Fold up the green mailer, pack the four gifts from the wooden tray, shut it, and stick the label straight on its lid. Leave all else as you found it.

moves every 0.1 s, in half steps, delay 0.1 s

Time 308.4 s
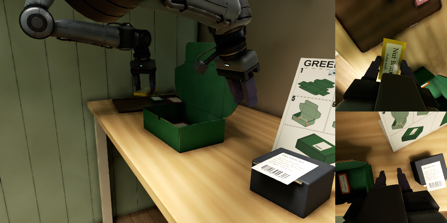C515 R544537408536591519548500412034e479479321 L474552515507598516591500459057e390485467

L537500425500536500500
L539500427500536500500
L541500429500536500500
L543502430498536500500
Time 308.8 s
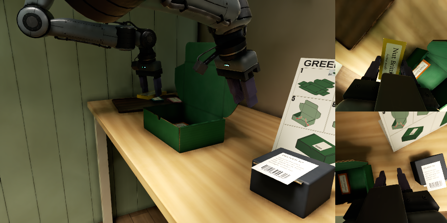C515 R544537408536591519548500412034e479479321 L482552499511598514576500435057e389485474

L541502429498536500500
L541500427500534500500
L541500429500534500500
L543500430498534500500
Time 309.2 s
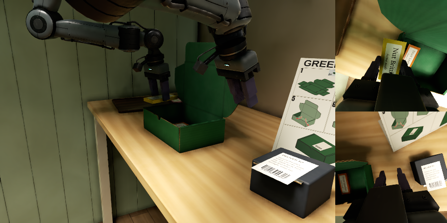C515 R544537408536591519548500412034e479479321 L491552483514598510556501417057e394486481

L545500420498522500500
L550500412500508500500
L552502412
L552502410
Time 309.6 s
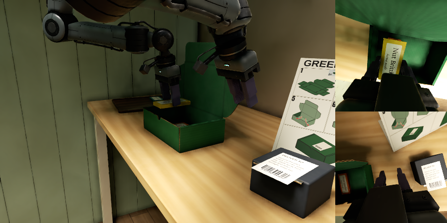C515 R544537408536591519548500412034e479479321 L502553464515598509548501412057e408489484

L551500408
L548500416
L531498449
L510498483
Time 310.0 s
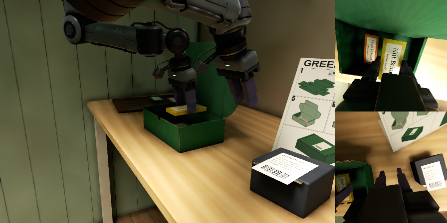C515 R544537407536591519548500412034e479479321 L511553447515598509548500412057e423490480

hold
hold
L500540500
L500580500
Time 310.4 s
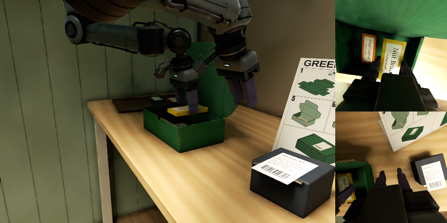C515 R544537408536591519548500412034e479479321 L511556448515598508548500412057e422490478

L498592498
L500582500
L500560502
L498538500500500498516
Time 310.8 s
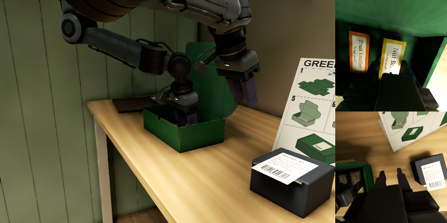C515 R544537408536591519548500412034e479479321 L511574448515599508548500412057e423490470

L498518500
hold
hold
hold
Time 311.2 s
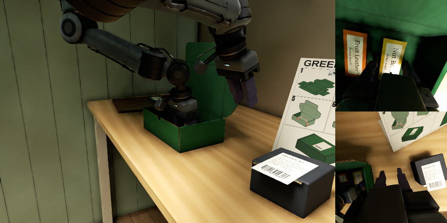C515 R544537408536591519548500412034e479479321 L511576448516598509548500412073e423490469

hold
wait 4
L500454500
L498410504
L490398519
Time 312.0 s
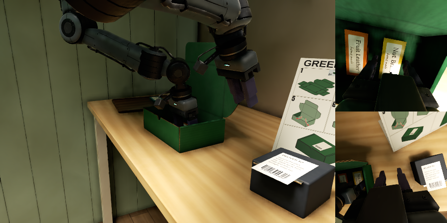C515 R544537408536591519548500412034e479479321 L511569447516598508548500412073e421490473

L481408536500500502508
L466432559
L455458578
L448482590500490500500
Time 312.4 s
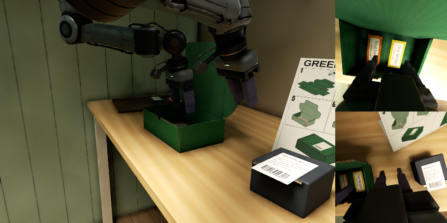C515 R544537408536591520548500412034e479479321 L505552457515598508548500412073e412489484

L447496592500480500500
L449502592500472500500
L449502592502466500500
L448502590502464500500
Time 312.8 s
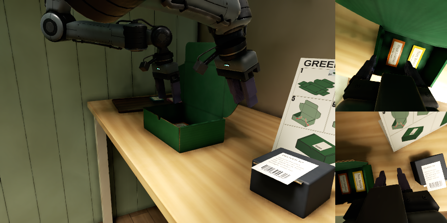C515 R544537408536591520548500412034e479479321 L494551478514599510562499421081e397487483

L450502590500464500500
L450502588500462500500
L450502590502462500500
L451504592502464500500
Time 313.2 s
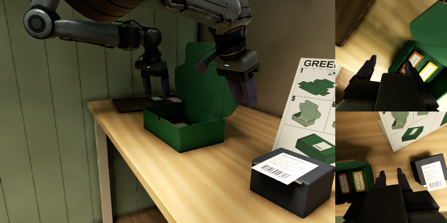C515 R544537408536591519548500412034e479479321 L483551497510599514582499442081e390485474

L455504592500464500500
L465506595500464500500
L477510598502464500500
L491512602502462500500
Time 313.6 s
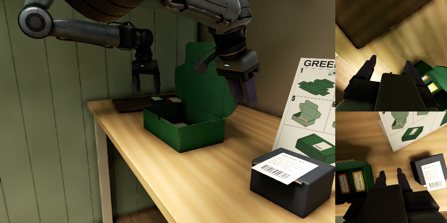C515 R544537408536591519548500412034e479479321 L473552518506599516594499466081e395487465

L501514602502462500500
L511516601502464500500
L517518600500464500500
L519518598500464500500
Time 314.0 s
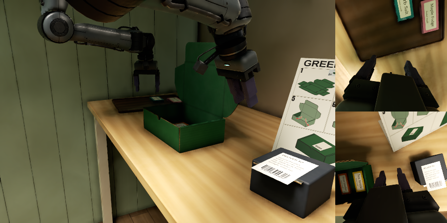C515 R544537408536591519548500412034e479479321 L474556541501598517600500494081e411490473

L519518598502464500500
L517518598502462502500
L517518598500464500500
L521516600500474500500
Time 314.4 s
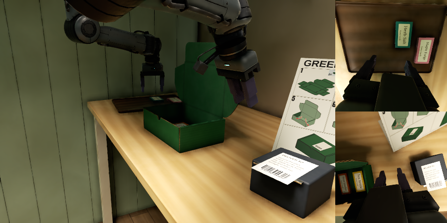C515 R544537408536591519548500412034e479479321 L478560562496599517597500523081e429488487

L520516592500486500500
L511510557502494500500
hold
hold
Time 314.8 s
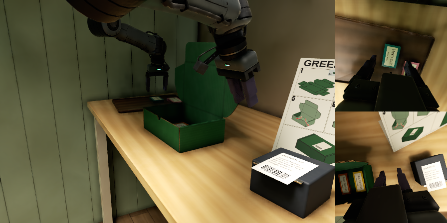C515 R544537408536591520548500412034e479479321 L482563579494598517594500533081e438484498

hold
L502532502500502500497
L502564502500504500500
L502560498
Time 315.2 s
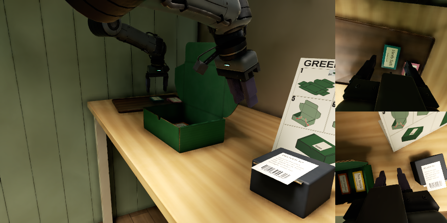C515 R544537408536591520548500412034e479479321 L482568578494598516595500532081e440483499

L500538498500500498497
L500518500500500500497
hold
L500500500500500500497
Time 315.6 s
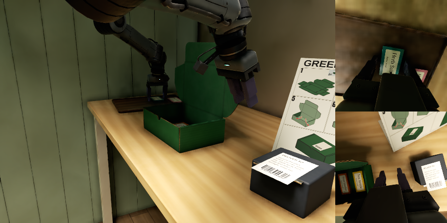C515 R544537408536591519548500412034e479479321 L482576578494598516595500531075e442482501

hold
L500500500500500500497
hold
L500498500500500500497
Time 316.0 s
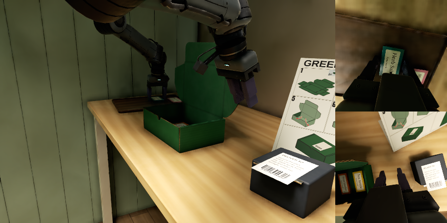C515 R544537408536591519548500412034e479479321 L482576578494598516595500531069e442482501

hold
L500500500500500500497
hold
L500500500500500500497
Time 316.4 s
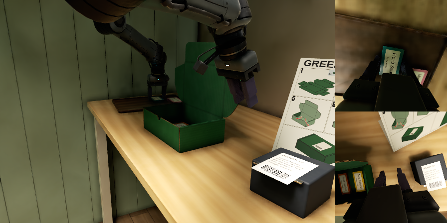C515 R544537408536591519548500412034e479479321 L482575578494598516595500531063e442482501

L500500500
L500500500500500500497
hold
L500500500500500500497
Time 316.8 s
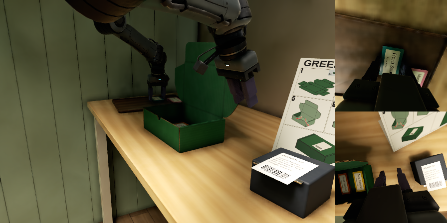C515 R544537408536591519548500412034e479479321 L482575578494598516595500531057e442482501

hold
L500500500500500500497
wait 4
L498456496
L497412486500502500500
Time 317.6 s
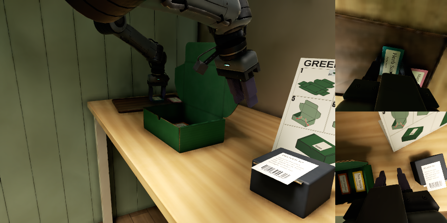C515 R544537408536591519548500412034e479479321 L482574578494599516595500531055e441483499

L493410463500516500500
L490432439500530500500
L485458418498536500500
L482478408498538500500
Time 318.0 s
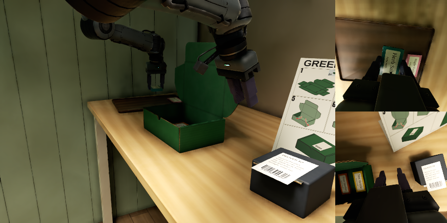C515 R544537408536591519548500412034e479479321 L480557568497598517599500517055e427489487

L482488406500538500500
L482492406500538500500
L482492406500536500500
L482492406500536500500
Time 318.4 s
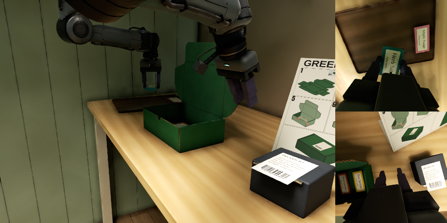C515 R544537408536591519548500412034e479479321 L476554548502598518599500488055e411490473

L484494406498538500500
L486494406498538500500
L497494405500536500500
L507496404500536500500
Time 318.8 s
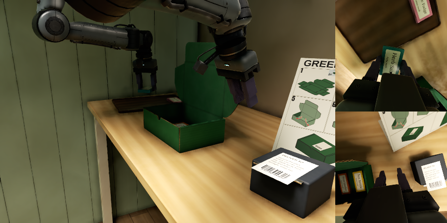C515 R544537408536591519548500412034e479479321 L473552527507598516592500460055e397487462

L520498407500538500500
L532498411500538500500
L542500415498536500500e480496540
L546500416498536500500e496502544
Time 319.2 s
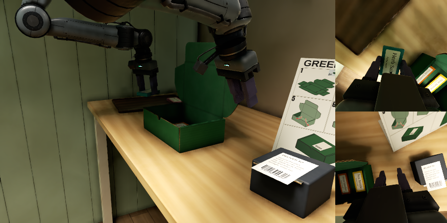C515 R544537408536591519548500412034e479479321 L478552506511598514577500436055e388484468

L548500418500536500500
L550502414500536500500
L552502416498534500500
L552500414498528500500
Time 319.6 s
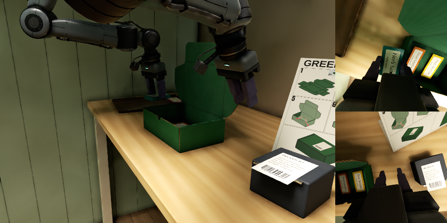C515 R544537408536591519548500412034e479479321 L488552488514598510556501417055e393486478

L553500408498516500500
L553502408500506500500
L553500408
L553500408
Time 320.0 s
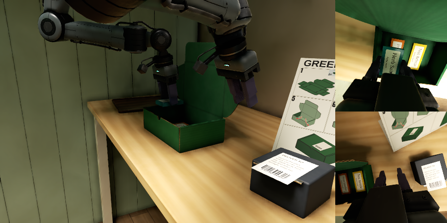C515 R544537408536591519548500412034e479479321 L500553467515598509547501412055e407489484

L553500406
L550500412
L531500447
L510498483
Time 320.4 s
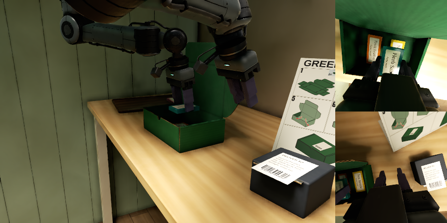C515 R544537408536591519548500412034e479479321 L511553448515598508547500412055e422490480

hold
hold
L502536498
L500572500
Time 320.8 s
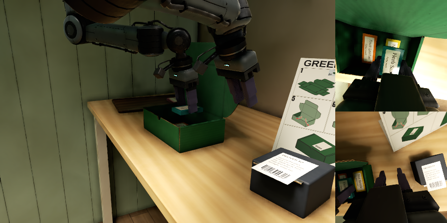C515 R544537408536591519548500412034e479479321 L511553448515598508547500412055e422490478

L496578500
L498566500
L500550500
L500532500500500500516
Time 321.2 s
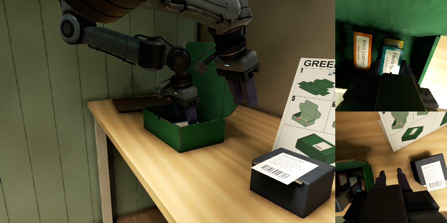C515 R544537408536591519548500412034e479479321 L511569448515599508547500412055e422490471

L500516500
hold
hold
hold
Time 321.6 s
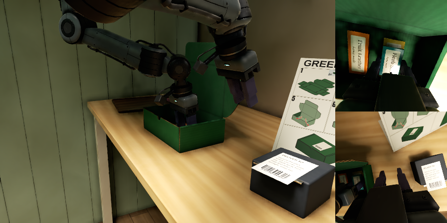C515 R544537408536591519548500412034e479479321 L511572448515599508547500412064e422490470

hold
hold
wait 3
L498454504
L495412510
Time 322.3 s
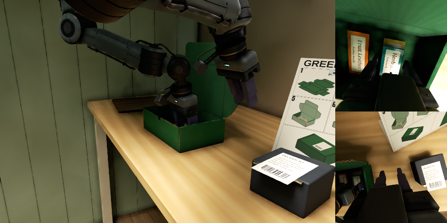C515 R544537408536591519548500412034e479479321 L511568448515599508547500412071e421490472

L485406529
L474420548500500500512
L460446569
L450474584500498500500
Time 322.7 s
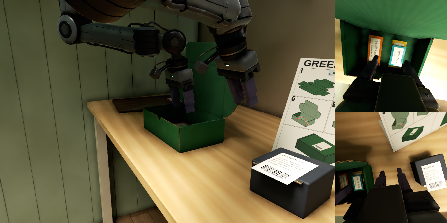C515 R544537408536591520548500412034e479479321 L505551458516598508547500412071e413489483

L447492592500490500500
L447500592500480500500
L450502590500472502500
L450502588500466500500
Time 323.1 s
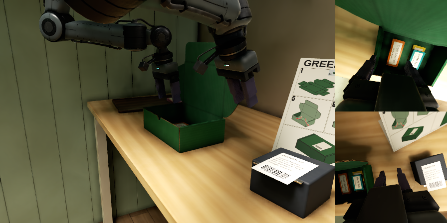C515 R544537408536591520548500412034e479479321 L494550478514599509559499419083e398487482

L452502588502464500500
L450504590502464500500
L452502590502464500500
L450502588500464500500
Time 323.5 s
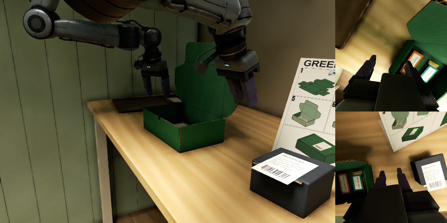C515 R544537408536591520548500412034e479479321 L483551498511598513579500438083e390485475

L457504593500464500500
L465506593502462500500
L483508597502462500500
L501510599500464502500
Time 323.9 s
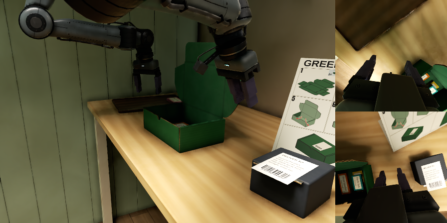C515 R544537408536591519548500412034e479479321 L475552518507598516593499463083e395487466

L524514595500464502500
L540516592502464500500
L548516587502464500500
L553516583502464500500
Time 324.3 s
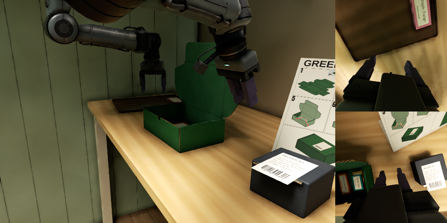C515 R544537408536591519548500412034e479479321 L483556538502599517599500490083e412490475

L557516581500464500500
L557518581500464500500
L555516581502464500500
L553516581502466500500
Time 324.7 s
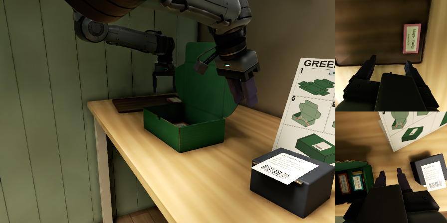C515 R544537408536591519548500412034e479479321 L495560557497599517598500518083e434487488

L555518583500474500500
L553518577500484500500
L532510547
L509504513
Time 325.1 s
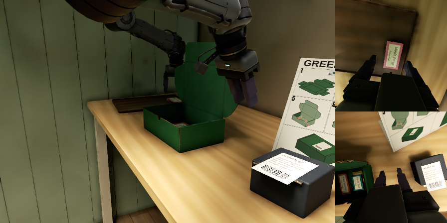C515 R544537408536591520548500412034e479479321 L506563572495599516595500531083e453477502

L496504496500500500500
hold
L500504500500500500497
L500534500
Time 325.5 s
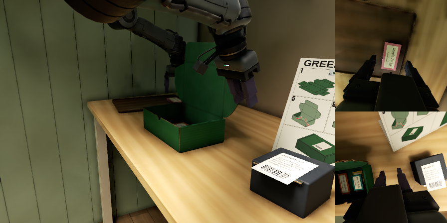C515 R544537408536591520548500412034e479479321 L506563572494599516595500531083e453477502

L500560498
L502556498
L502538500
L500518500500500498497
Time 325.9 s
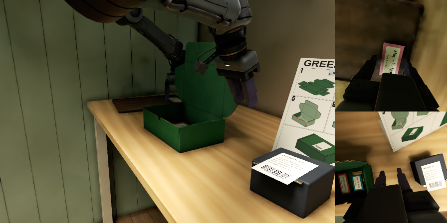C515 R544537408536591519548500412034e479479321 L506575572494599516595500531079e458472507

hold
L496506498500500500497
hold
L496504498500500502497
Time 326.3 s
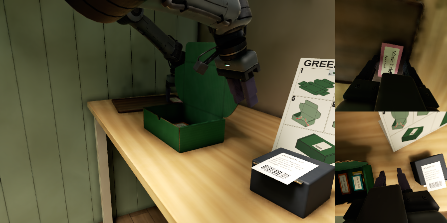C515 R544537408536591519548500412034e479479321 L506575572496599516595499531073e458472507

hold
L496504496500500504497
hold
L496504496500500502497
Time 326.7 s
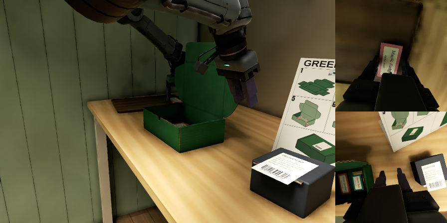C515 R544537408536591520548500412034e479479321 L506575572496599516595499531067e458472507

hold
L494504495500500502497
hold
L496504496498500502497
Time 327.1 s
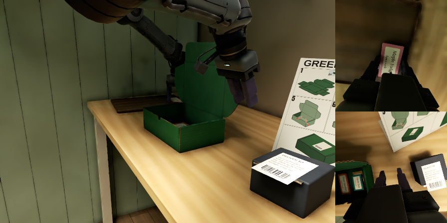C515 R544537408536591519548500412034e479479321 L506575572496598517595499531061e458473506

hold
L496504496500500502497
hold
L496504496500500502497
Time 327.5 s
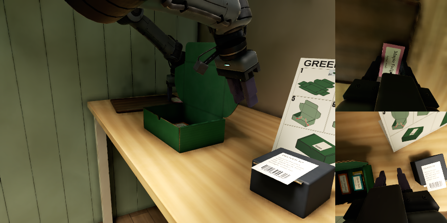C515 R544537408536591520548500412034e479479321 L506575572496598517595499531056e458473507

hold
L494504495498500502497
hold
hold
L493470493500502504500
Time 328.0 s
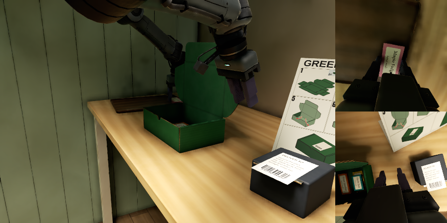C515 R544537408536591520548500412034e479479321 L506575572496599517595499531055e458472507

L491434491
L490422481500512500500
L483430470500526500500
L470450453500534500500
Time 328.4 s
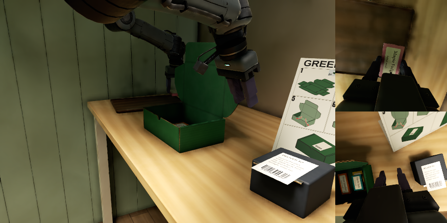C515 R544537408536591520548500412034e479479321 L503560568497598517598500522055e447482497

L461466442498536500500
L458480436498536500500
L458488436500536500500
L458494434500536500500
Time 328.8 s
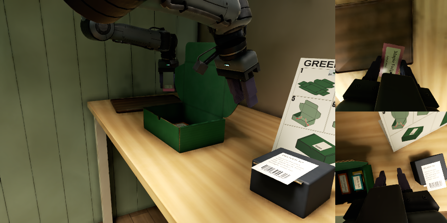C515 R544537408536591519548500412034e479479321 L494555555502598517600499494055e429489486

L458494434500536500500
L458494436500536500500
L458494436500534500500
L456494436500534502500
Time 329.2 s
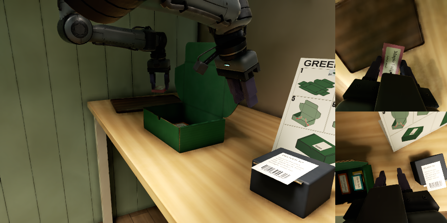C515 R544537408536591519548500412034e479479321 L485553540506598517595499468055e414490474

L456494436500536502500
L462496434498536500500
L468496431498534500500
L479496426500534500500
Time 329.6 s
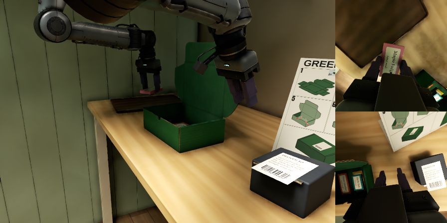C515 R544537408536591519548500412034e479479321 L476552526510599514582500443055e401488462

L491496423500536500500
L507498422500536500500
L523500426500536500500
L533502429500534500500
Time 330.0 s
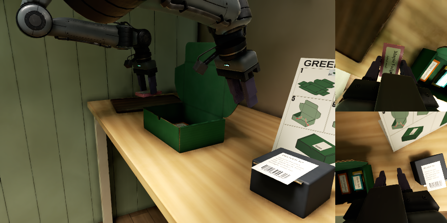C515 R544537408536591519548500412034e479479321 L477552509513598511564500423055e391485460

L538502431498534500500
L543502426498526500500
L550500418500514500500
L550500414500506500500
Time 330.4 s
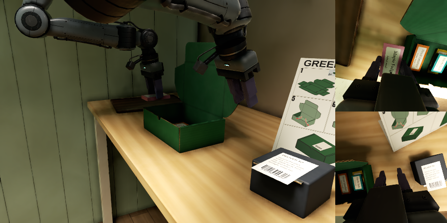C515 R544537408536591519548500412034e479479321 L487552492515598509548500412055e391486470

L550502414
L550502410
L550502410
L536500435
